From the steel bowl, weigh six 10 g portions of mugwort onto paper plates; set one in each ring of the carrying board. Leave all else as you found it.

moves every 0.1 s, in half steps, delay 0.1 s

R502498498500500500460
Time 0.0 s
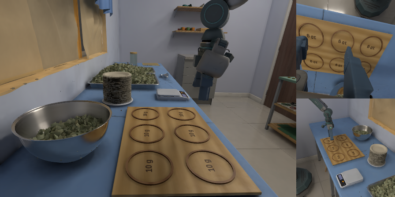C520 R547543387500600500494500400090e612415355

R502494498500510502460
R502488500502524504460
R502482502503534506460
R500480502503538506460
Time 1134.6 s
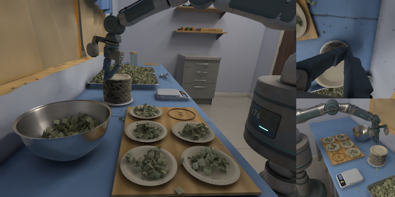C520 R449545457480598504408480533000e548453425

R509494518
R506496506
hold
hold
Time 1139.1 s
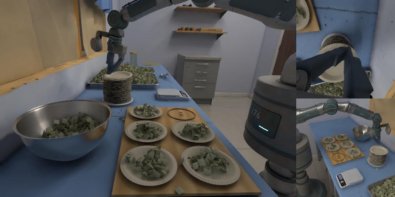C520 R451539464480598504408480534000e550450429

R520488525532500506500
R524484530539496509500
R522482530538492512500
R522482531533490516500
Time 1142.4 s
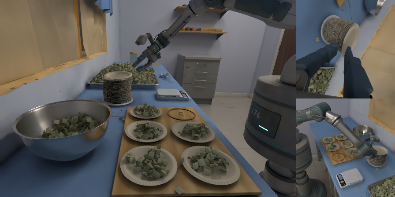C520 R479534496433559455451419467022e577446465

hold
R501498498
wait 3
R488512482498500503500
R473528468496500507500
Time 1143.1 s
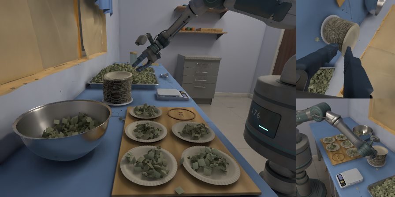C520 R479534496433559455451419467022e577447465

R466532464496500507500
R469520470
R477506477
R482500481
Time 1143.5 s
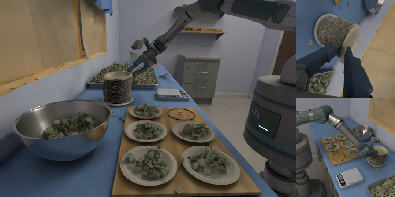C520 R472540490431556454454417469022e573451463

R485490486
R490484489
R495484492
hold
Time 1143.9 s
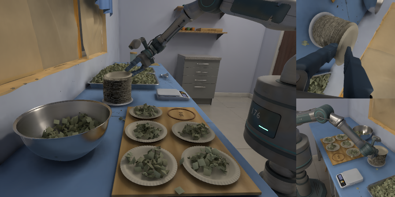C520 R469539487431556454454417469022e571451462

hold
R503496499499500502478
hold
hold
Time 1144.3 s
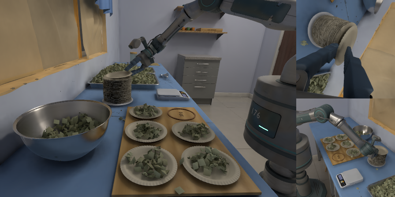C520 R469539487431555454454417469012e571451462

hold
R503494499499500502500
R504478501492500512500
R507456500486500522500
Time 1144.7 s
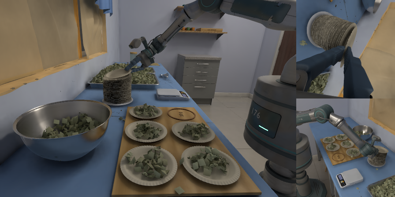C520 R469538487430553453455415470003e572451462

R509444501480500530500
R507442500480498530500
R506462502486498522500
hold
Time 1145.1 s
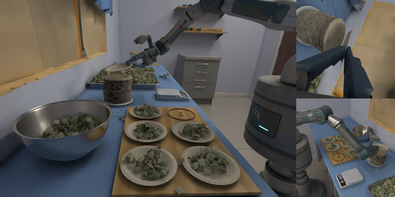C520 R470528488422534447472406481002e574452465

R502494497
hold
hold
hold
R542496513500510500500
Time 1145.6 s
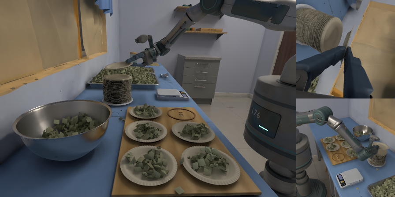C520 R470527488421531446474405483002e575453466

R583498531499520502500
R612500540501524503500
R610508537499522502500
R605518531499522502500
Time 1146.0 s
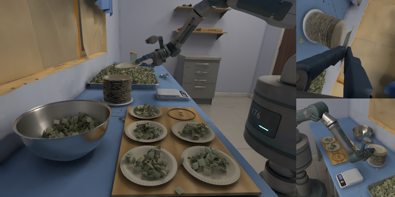C520 R486528494415530457474404486002e582444467

R604526528499524502500
R605532524500524500500
R604536519500522500500
R604540516499522502500
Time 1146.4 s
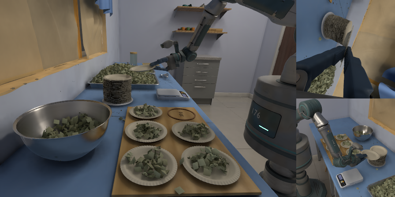C520 R506533500408528472473404491002e593438471

R603542512499522502500
R603544509500524502500
R603542505500524502500
R603544501500524502500
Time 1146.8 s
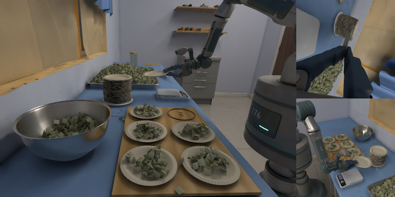C520 R526542503404526487474404496002e603438476

R603544498500524502500
R602544496500524502500
R596542494500524502500
R564526492
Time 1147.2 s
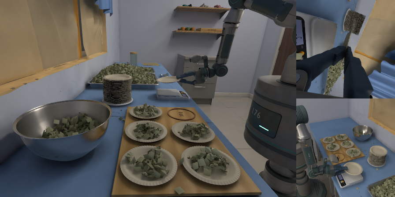C520 R547551504403525504475403501002e614442482

R526510494500506500500
hold
hold
hold
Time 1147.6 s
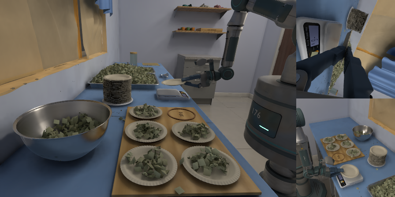C520 R552554503403525508475403502002e619445485

R486520501499500492500
R472540501498500484500
R472548501499500486500
R486536499499500490510
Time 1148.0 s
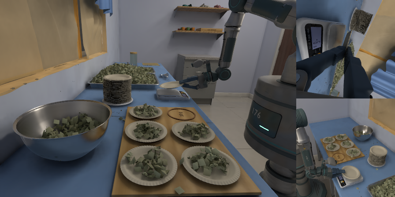C520 R548559503405531508469405502002e616446484

R500522498499500490500
R504506500499500486520
R504504498499500484500
R502506498499500484500
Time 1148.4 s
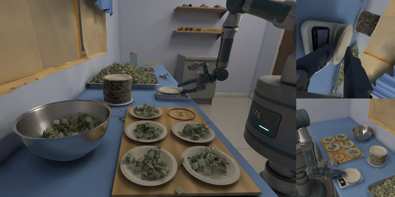C520 R547564504408538507462408503026e613447484

R502506498499502488500
R504500500
R518498496
R532498495
